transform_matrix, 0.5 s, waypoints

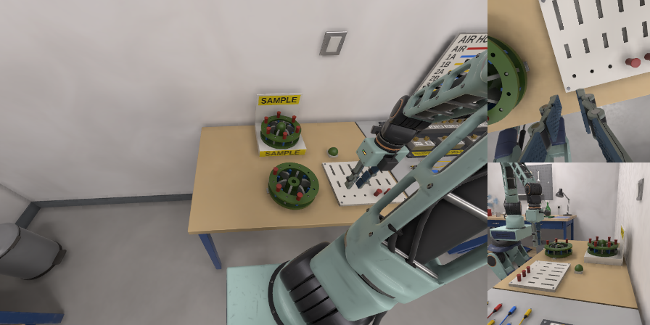R 335 -273 930, 0 1 -100, -1 -100 -1, 28. Base. Camera -3 130 1463, 65 -4 -76, -6 -100 0
matrix: 1.000 -0.007 -0.003 0.335 -0.007 -1.000 0.015 -0.273 -0.003 -0.015 -1.000 0.930; gripper: 0.028
base: 0.000 0.000 0.000

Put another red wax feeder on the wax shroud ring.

matrix: 1.000 -0.006 0.003 0.346 -0.006 -1.000 -0.004 -0.395 0.003 0.004 -1.000 0.913
